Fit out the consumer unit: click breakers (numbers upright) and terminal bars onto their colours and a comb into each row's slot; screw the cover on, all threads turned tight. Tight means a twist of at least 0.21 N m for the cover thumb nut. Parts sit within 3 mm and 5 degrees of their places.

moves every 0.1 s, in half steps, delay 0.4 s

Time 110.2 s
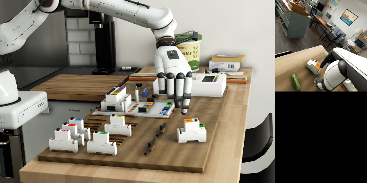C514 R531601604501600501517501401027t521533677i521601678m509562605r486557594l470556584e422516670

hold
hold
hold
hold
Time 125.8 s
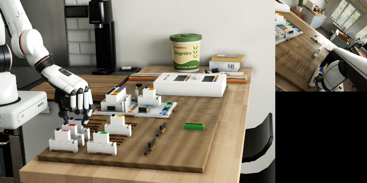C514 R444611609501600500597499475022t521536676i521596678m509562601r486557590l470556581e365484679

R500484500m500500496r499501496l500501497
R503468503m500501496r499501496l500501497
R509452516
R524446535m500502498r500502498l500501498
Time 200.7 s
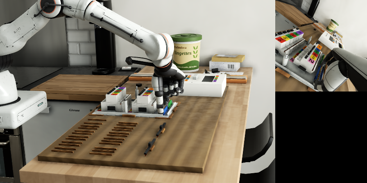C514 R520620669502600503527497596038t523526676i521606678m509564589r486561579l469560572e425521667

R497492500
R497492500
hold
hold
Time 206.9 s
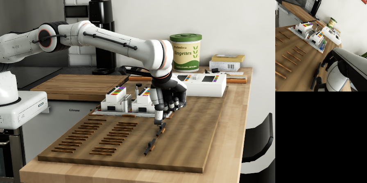C514 R516618618502600501527499596020t523536656i524592657m509562605r486557594l470556585e427547643

R499524501t501500499i500500499
R499510501t501504500i500501500l500500501
Rt501502500
Rt500504499i500498500m500500499r500500499l500501499
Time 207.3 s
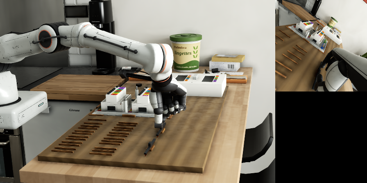C514 R516623618501600501526499597016t523538655i525590656m509562605r486557594l470556584e428549643

Rt501506498i501495499m500499495r500500496l501500496
Rt501507498i501494498l501501496
Rt501506499i501495499m500500495r500500496l501501496
Rt500504500i500496500m500500495r500500496l501501496
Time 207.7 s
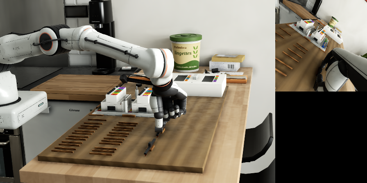C514 R516625618501600501526499597014t524540654i525590655m509562606r486558594l470555585e428550643

R496502501t500503500i500497500r500500496
Rt500503500i500496500m500500496r499500496l500501497
Rt500504500i500496500m500500496r499501496l500501497
R497496500m500500496r500501496l500501497
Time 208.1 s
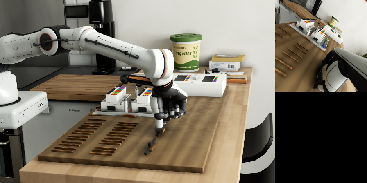C514 R516625618501600501526499597004t525547652i526585654m509561600r486558589l470557580e428550643

R497484500t501505499i501495499m500500496r500501496l500501497
R497464503t501506498i501494498m500501497r500501497l500501497
R494436505m500501497r499501497
R489430515i501494498m500502498r499502498
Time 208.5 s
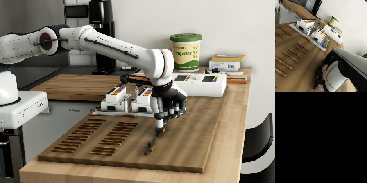C514 R516625618502600501526499597002t525549653i526583654m509561595r486558585l470558577e428549643

R483448535m500502498
R476470551t500507498r500502499
R473476557
R469476567
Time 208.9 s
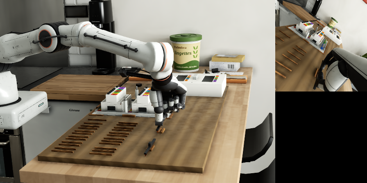C514 R516616619502600501526499597001t525550653i526582655m509562590r486559580l469559573e426542644

R461478582
R455478596
R451478604
R450478611
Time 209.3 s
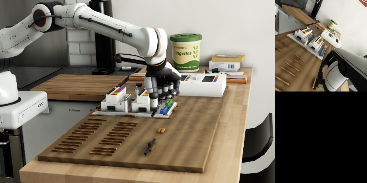C514 R512610628502600501526499597002t524550654i526582656m509564589r486561580l469559572e422528650

R450478611
R447476611501498501500
R447478611
R450488608
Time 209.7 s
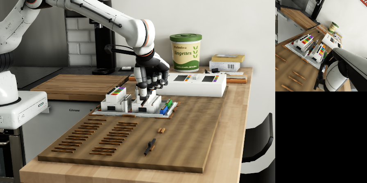C514 R503605648502600500526499596002t524550654i526582656m509564589r486561580l469559572e412509662

R454516601
R464544579
R480558546
R491552517
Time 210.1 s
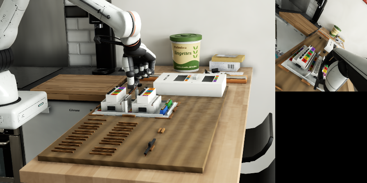C514 R492601672502600500526500597002t524550654i526582656m509564589r486561580l469559572e400496675

R499528501
hold
R499498499
hold
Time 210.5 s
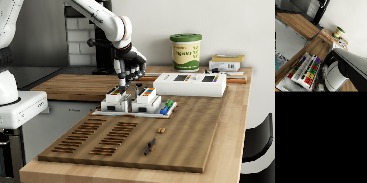C514 R484609690501600499526500597002t524550654i526582656m509564589r486561580l469559572e395492681

R497500500
R499506501
R498512504
R499512501
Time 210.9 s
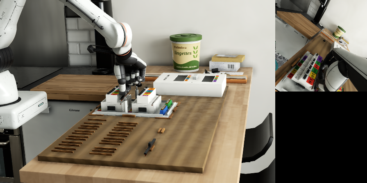C514 R484613690501600501526499597002t524550654i526582656m509564589r486561580l469559572e397493680

R497508500
R497506500
hold
hold
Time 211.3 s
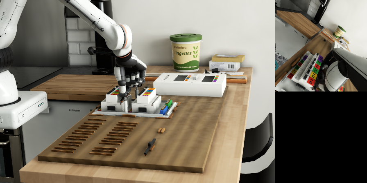C514 R484615691501600501526499597002t524550654i526582656m509564589r486561580l469559572e398494680

R499492499
R499482499
R499482499t502506497
hold
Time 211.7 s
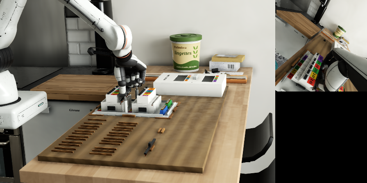C514 R484615691501600501526499597002t524550654i526582655m509564589r486561580l469559572e398494680

hold
hold
R497506500500502500500
R496514501
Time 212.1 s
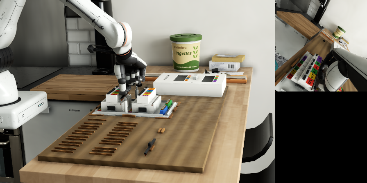C514 R484613691501600501526499597002t525550654i526582656m509564589r486561580l469559572e397493681

R497516500500502500500
R499512499
hold
R497500500
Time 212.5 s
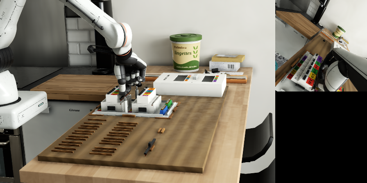C514 R484614691501600501526499596002t525550654i526582656m509564589r486561580l469559572e398494680

hold
hold
R497508500t501509497i501491496
R497516500t501510497i502490496
R497524500
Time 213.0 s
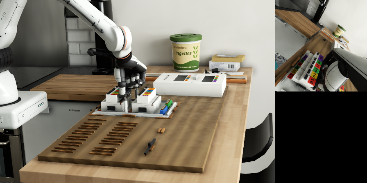C514 R484616691501600501527499596002t525550653i526582656m509564589r486561580l469559572e398494680

R497530500
R494538500
R494546500
R494546500
R494544500
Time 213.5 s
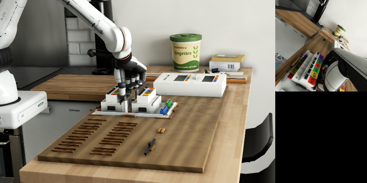C514 R485617691501600501528499596002t526549653i526581654m509564589r486561580l469559572e399494680

R494530500
R494516500
R494502500
R494490500
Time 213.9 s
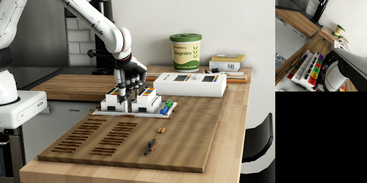C514 R485617691501600501528498596002t526549652i527581653m509564589r486561580l469559572e400495680

R496490501
hold
Rt501512495i502489495
hold
